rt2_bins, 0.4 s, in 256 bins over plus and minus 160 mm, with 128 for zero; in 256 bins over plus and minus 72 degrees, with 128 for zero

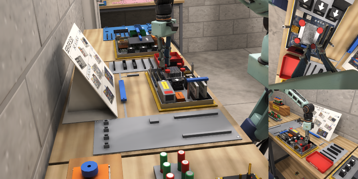R 399 -277 76, 0 1 -100, 81 59 1, 20. Base. Camera 637 1000 511, -7 -92 -40, -99 10 -6

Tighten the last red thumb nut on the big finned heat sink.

0 128 128 127 128 128 216 190 128 128 128
